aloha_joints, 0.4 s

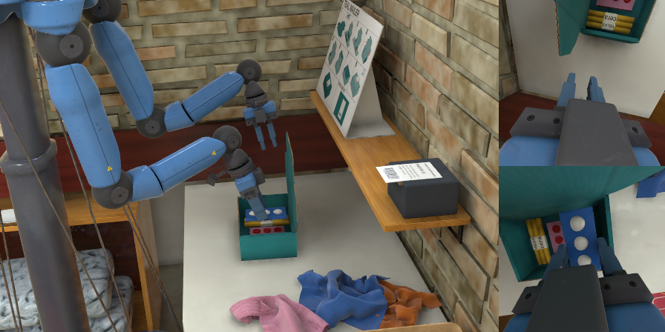R joints -30 2 101 -10 -86 29, 476 -29 118, 34 0 -94, 0 -100 0, 54. L joints 8 10 109 12 -108 -94, 516 231 202, 20 -17 -96, -98 0 -21, 24. Torso joints 745. Base. Camera 445 -1567 946, 0 91 -41, 100 -3 -6
[0.135, 0.169, 1.901, 0.209, -1.880, -1.639, 0.26, -0.531, 0.043, 1.765, -0.179, -1.504, 0.514, 0.58, 0.745, 0.000, 0.000, 0.000]

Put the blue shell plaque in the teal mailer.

[0.135, 0.169, 1.900, 0.208, -1.880, -1.639, 0.26, -0.527, 0.039, 1.694, -0.180, -1.430, 0.524, 0.54, 0.745, 0.000, 0.000, 0.000]
